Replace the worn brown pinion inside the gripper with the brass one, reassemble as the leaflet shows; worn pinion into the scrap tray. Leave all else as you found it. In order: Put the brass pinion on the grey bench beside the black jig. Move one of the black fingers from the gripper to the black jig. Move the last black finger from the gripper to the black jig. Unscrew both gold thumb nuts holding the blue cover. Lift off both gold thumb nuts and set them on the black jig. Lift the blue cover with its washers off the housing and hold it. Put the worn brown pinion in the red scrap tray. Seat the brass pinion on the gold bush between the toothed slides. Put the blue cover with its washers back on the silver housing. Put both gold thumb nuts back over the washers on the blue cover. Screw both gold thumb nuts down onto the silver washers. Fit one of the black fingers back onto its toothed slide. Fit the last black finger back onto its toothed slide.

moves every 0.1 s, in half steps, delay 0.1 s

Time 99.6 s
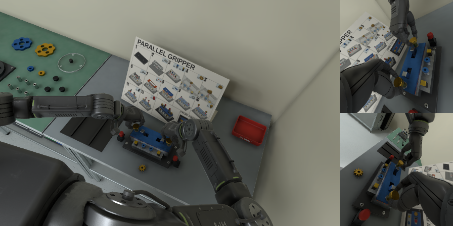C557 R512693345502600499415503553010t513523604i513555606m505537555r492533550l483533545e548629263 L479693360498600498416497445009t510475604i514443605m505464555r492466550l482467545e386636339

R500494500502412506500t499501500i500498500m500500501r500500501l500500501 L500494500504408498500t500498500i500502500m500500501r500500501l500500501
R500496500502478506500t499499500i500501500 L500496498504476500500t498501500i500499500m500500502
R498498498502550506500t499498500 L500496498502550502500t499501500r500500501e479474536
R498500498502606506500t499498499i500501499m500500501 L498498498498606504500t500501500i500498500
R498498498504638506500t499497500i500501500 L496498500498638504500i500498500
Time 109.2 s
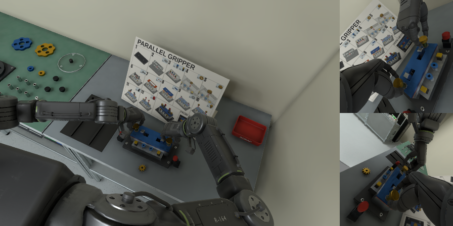C557 R513693344499600500413499550015t513520605i512559606m506537553r492534547l481535544e548628265 L480692359496600498419495441015t510479605i513440605m506462552r492465548l482465543e388636339

R492494500506648504500t500499500i500500499 L496496506500648498500t502503500i500501500m500501504r500501502l500501501
R494492502504650502500t500499500m500499502r500500502l500500501 L498494508500646494500i499500500m500500505r500501505l500502505
R500492502502654498500t499503500i500497500m500499509r500500508l501498507 L498492506498648492500t502498500i499502500m500501509r500501507l501502507
R504492502498658498500t499505500i500497501 L500492504494652490500t501495500i499504500
R506494498496652498500i500497501 L500494498490646488500t501495500i500503500
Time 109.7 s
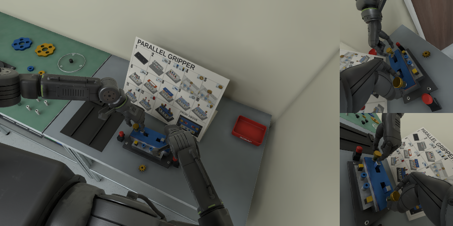C557 R511693345499600502493498600016t513519604i512560605m506536556r492534550l482534546e536641250 L479693360493600503407493536017t511481604i513440605m506463558r492467553l482467547e394623349

R504496496496608498500t499500500i501495500 L502492496490602490500t501496500i501500500l500500501
R500496496498548498500i501493500 L500494494492544492500t501496500
R498498498500470498500t501504499i501495499 L498496496496468498500t500497499i500505499
R498498498500410498500t501511498i501489497m500500499r500500499l500500498 L498498496500410500500t501490497i501512497m500500498r500499498l500499498e406512516
R498496496502376498500t502518495i502484494m500500497r500500497 L498496496500376500500t501484495i502518495m500500497r500500497l501500498
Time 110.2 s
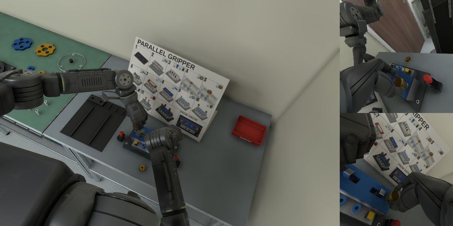C557 R512693345499600499550501587013t512521605i513556606m506536562r492534555l482533550e516653250 L479692360500600500442500581012t513477605i513441605m506464563r492467555l482467550e408622347

R498496496502364500500t502519494i503482493 L496496496500364498500t502483495i502518495l501500498
R500496496502364502500t502519494i504481493m500500497l501500498 L496496496498362496500m500500497r500500498l500500498e408512500
R502496498500368502500m500500497r500500498 L498496494498366494500t503483495r500500498l500500498
R502496498500368502500r500500498l501500498 L498496492498366494500m500500497r500500498l500500498
R502496498500362502500m500500497r500500498l500500498e540452581 L500494494500358494500r500500498l500500498
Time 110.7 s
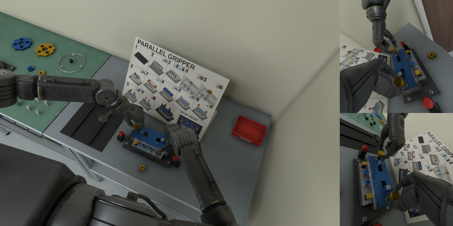C557 R512693345501600499465501594010t511523604i515555606m506536558r492534552l483533547e542636253 L479693360497600500400497508010t511476604i512443605m506463558r492466552l482467547e389625349

R502494498500354504500 L500494498502350494500
R500494498500346506500i500481493m500500498r500500498l500500498 L500494500504342494500t505484495i503518494m500500497r500500498l500499498
R498494498502362506500t502511497i500488496r500500499l500500499e485484610 L500494500504360496500t503490497i502511497m500500499r500500499l500500499
R498494500502412506500t500502500i501498500m500500501r500500501l500500501 Lt499498500i500502500m500500501r500500501l500500501
R500494500502478506500t499499500i502500500 L500496498502476500500t499500500i500499500
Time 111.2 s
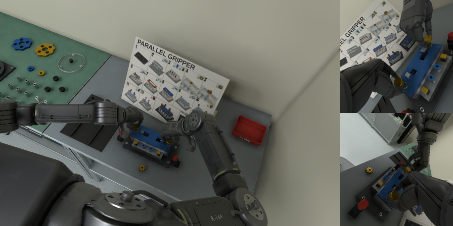C557 R512693345502600499403502525010t512523604i513556605m506536554r492534549l482533545e546630271 L479692360499600498437498423010t512476604i512443605m506463555r492467549l482466544e389641334

R500496500502552506500t499499500i501501500 L498496498500550502500t500501500i500498500
R498498498502606506500t499498500i501501500 L498496498498604504500t501501500i500498500e462444565
R498498498504636506500t500497500i501501500 L498496498496634506500t501502500i500497500
R496496498506646506500i501502500e510506400 L496496500496644504500
R494494498506648506500e476538401 L496496504498648502500t501503500i500499500m500500502r500500501l500500501
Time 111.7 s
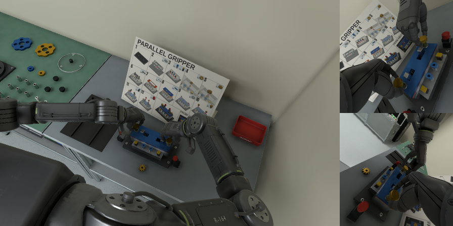C557 R513693345499600500414499550015t512520604i516559606m506536556r492534551l482533546e548628265 L480692359496600498419496442014t510479604i512440605m506463557r492467551l482467546e388637338

R490492500506648504500 L496494506498648498500m500500504r500500502l500501502
R494492502506652502500t500499500m500500501 L498494508498650494500t501502500l500501503
R500492502502658498500t501504500i497497499m499500507r500500505l500500504 L498492506496652490500t501495500i500504500m499500504r500500504l500500503
R504492502498662498500t501505500i497496499 L500492502492656488500t501494500i500506500
R506494498496654498500i497496500 L502492498490646488500i500504500
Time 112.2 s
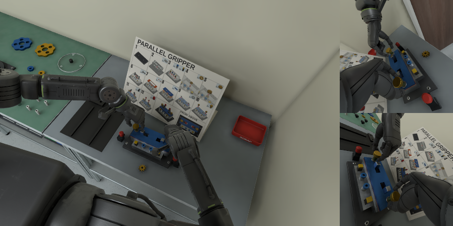C557 R511693345499600502494498600016t512519604i515560606m506536558r492534552l482533547e536641250 L479693360493600503408493538017t511481605i512439606m506464561r492467553l482468549e394624349

R504494496496612498500t501500500i499497500 L502492494490606490500t501496500i501501500
R502496496t500499500i499496500 Lt501500500i501504499
R500496496500528498500t501506499i501495499r500500499 Lt500492498i501511498m500500499r500499499
Rt501513497i501489497m500500498r500500498l500500498 Lt501485495i502517495m500500497r500500498l501500498
R498498496t502519494i503483494m500500497r500500497 Lt501480493i503519494r500500497
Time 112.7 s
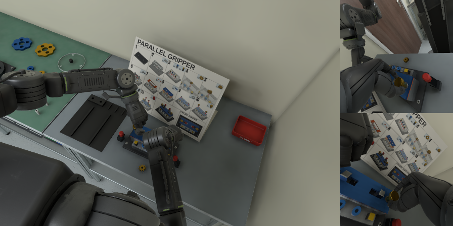C557 R512692345499600500559501581013t512520605i513556606m505536562r492534556l482533550e513654251 L480692360501600499451501587012t513478605i513443605m505464562r492466555l482467550e412622346

Rl501500498 Lm500500497
R498498498500490498500t501519495i502482494m500500497r500500498l501500498 L498498498500490500500m500500497r500500498l501500498
R498498500500446498500t502518495r500500498 L498498498502448500500t501481494r500500498
R498498500500400500500m500500497r500500498l500500498 L496498498502400500500m500500497r500500498l500500498
R498498498500366500500r500500498l500500498 L496498498500366500500e366518519
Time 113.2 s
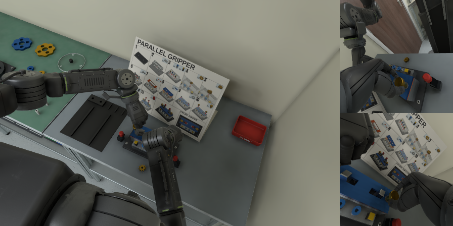C557 R512692345500600500555500584010t513523605i512555605m505536558r492534552l483533547e515653250 L480692360500600500446500584010t513477605i514444605m505464557r492467552l483467547e410622346

R498498498500352502500m500500497r500500498 L496498498498352498500m500500497r500500498l500500498e374516511
R500498498500352502500 L496498496498352496500
R502496498500356504500m500500498r500501498l500501498 L498496494498354494500e425540474
R504496498500356504500 L498496494500354492500t504481494m500499499r499499498l500499499
R504496498500350504500m500501498 L498496496500348492500
